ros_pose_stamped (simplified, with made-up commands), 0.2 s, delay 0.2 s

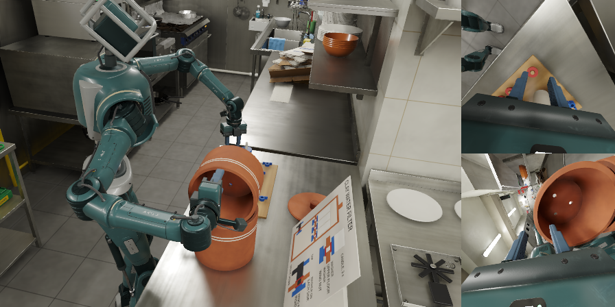R 239 -539 360, 52 85 -5, -3 -4 -100, 46. L 519 87 78, 0 1 -100, 100 2 0, 41. Base. Camera -23 -1287 919, 31 80 -51, 94 -34 4
right_pose: {position: {x: 0.2391, y: -0.5389, z: 0.3600}, orientation: {x: -0.696, y: 0.201, z: -0.184, w: 0.665}}
right_gripper: {position: 0.0460}
left_pose: {position: {x: 0.5185, y: 0.0870, z: 0.0778}, orientation: {x: -0.699, y: -0.715, z: -0.003, w: 0.003}}
left_gripper: {position: 0.0406}
base: {forward: 0.0000, left: 0.0000, turn_left: 0.000}

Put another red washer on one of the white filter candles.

right_pose: {position: {x: 0.2392, y: -0.5391, z: 0.3599}, orientation: {x: -0.696, y: 0.201, z: -0.184, w: 0.665}}
left_pose: {position: {x: 0.5068, y: 0.0755, z: 0.0357}, orientation: {x: -0.699, y: -0.715, z: -0.003, w: 0.003}}
